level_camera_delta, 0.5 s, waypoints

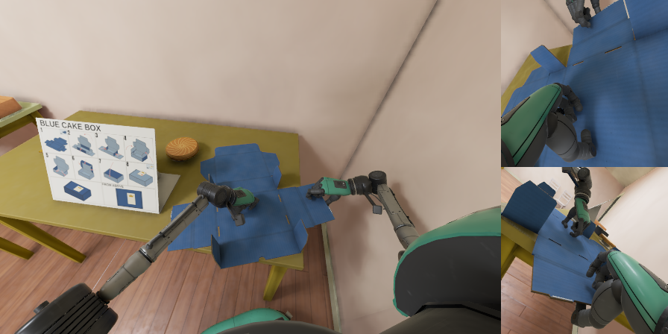R 254 586 406, -46 89 6, -88 -46 11, 23, tips 17 21 106, 17 73 108, 6 44 74, -10 40 66, -21 39 59. L -8 596 358, -1 100 0, -77 0 -64, 19, tips 15 -22 105, 17 -70 105, 6 -44 73, -10 -41 65, -21 -39 59. Base. Head -18 42. Camera 592, 1 70 71, 100 -2 0

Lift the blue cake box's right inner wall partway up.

R481451497500494502501t500500500i500500500m500500500r500500499l500500500 L499511498499500500503t502500502i499497502m500500500r500500500l500500500 B500500500
